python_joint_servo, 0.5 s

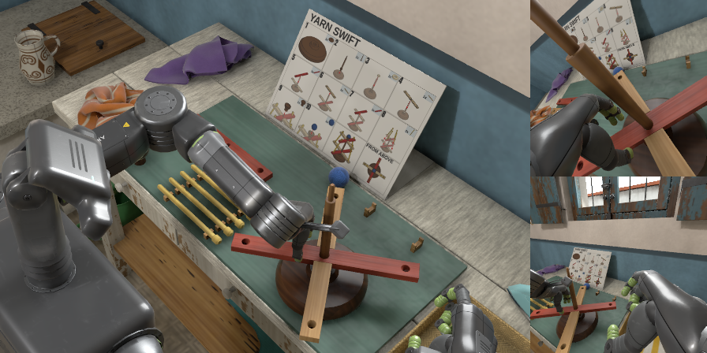R joints 65 108 -49 107 154 -51 -13, 385 -387 324, 13 70 -71, 94 14 31, 33, tips 15 13 110, 15 80 110, 7 43 74, -10 40 66, -21 39 60. L joints 101 -1 -96 93 63 -104 126, 472 -69 124, 5 -5 -100, -83 -56 -2, 47, tips 15 -16 125, 24 -78 126, 6 -77 125, -10 -41 66, -21 -39 59. Torso joints 237. Base. Camera -108 -576 1119, 48 50 -72, 73 -69 0
right.servo_j([1.134, 1.890, -0.847, 1.862, 2.683, -0.889, -0.229])
right.gripper.move(0.033)
right.move_thumb(0.015, 0.013, 0.110)
right.move_index(0.015, 0.080, 0.110)
right.move_middle(0.007, 0.043, 0.074)
right.move_ring(-0.010, 0.040, 0.066)
right.move_little(-0.021, 0.039, 0.060)
left.servo_j([1.770, -0.013, -1.672, 1.624, 1.099, -1.812, 2.201])
left.gripper.move(0.047)
left.move_thumb(0.015, -0.016, 0.125)
left.move_index(0.024, -0.078, 0.126)
left.move_middle(0.006, -0.077, 0.125)
left.move_ring(-0.010, -0.041, 0.066)
left.move_little(-0.021, -0.039, 0.059)
torso.move(0.237)
base.move(0.000, 0.000, 0.000)

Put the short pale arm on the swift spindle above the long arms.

right.servo_j([1.134, 1.890, -0.849, 1.861, 2.683, -0.889, -0.231])
right.move_index(0.016, 0.081, 0.111)
right.move_middle(0.007, 0.044, 0.073)
left.servo_j([1.906, 0.319, -1.734, 1.935, 1.167, -1.726, 2.153])
left.gripper.move(0.044)
left.move_index(0.024, -0.076, 0.126)
